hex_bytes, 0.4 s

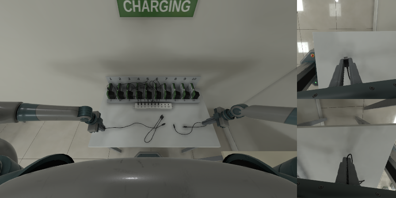R 436 752 278, -34 94 6, -17 -1 -98, 2. L -347 757 238, 1 100 0, -13 0 99, 15. Base. Head 0 56. Camera 804, 0 83 56, 100 0 0

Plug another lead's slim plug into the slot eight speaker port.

81780282D800800800FFF7A0818815803802855F00800800800800800
